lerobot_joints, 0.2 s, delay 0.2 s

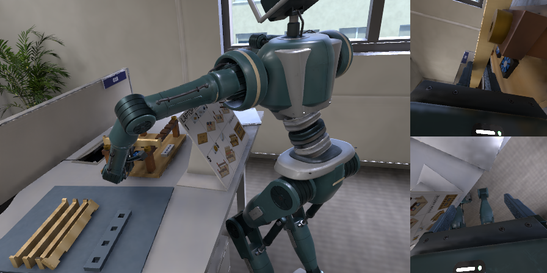R joints 90 43 -79 129 -84 98 -93, 327 -133 209, 0 0 -100, 0 -100 0, 110. L joints 61 89 -114 83 -135 -66 118, 410 465 116, 80 -60 0, 1 1 -100, 27. Torso joints 345. Base. Camera -618 766 605, 77 -48 -43, -56 -82 -9
{"right_j1.pos": 89.7, "right_j2.pos": 43.4, "right_j3.pos": -79.5, "right_j4.pos": 129.5, "right_j5.pos": -83.6, "right_j6.pos": 98.1, "right_j7.pos": -93.4, "right_grip.pos": 100, "left_j1.pos": 60.6, "left_j2.pos": 89.3, "left_j3.pos": -113.7, "left_j4.pos": 83.5, "left_j5.pos": -134.8, "left_j6.pos": -65.5, "left_j7.pos": 118.3, "left_grip.pos": 24, "t1.pos": 345.1, "forward.pos": 0.0, "left.pos": 0.0, "turn_left.pos": 0.0}

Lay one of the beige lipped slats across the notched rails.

{"right_j1.pos": 89.7, "right_j2.pos": 43.4, "right_j3.pos": -79.5, "right_j4.pos": 129.5, "right_j5.pos": -83.6, "right_j6.pos": 98.1, "right_j7.pos": -93.4, "right_grip.pos": 100, "left_j1.pos": 60.5, "left_j2.pos": 89.6, "left_j3.pos": -113.7, "left_j4.pos": 83.9, "left_j5.pos": -134.7, "left_j6.pos": -65.4, "left_j7.pos": 118.1, "left_grip.pos": 15, "t1.pos": 345.2, "forward.pos": -0.1, "left.pos": 0.0, "turn_left.pos": 0.0}
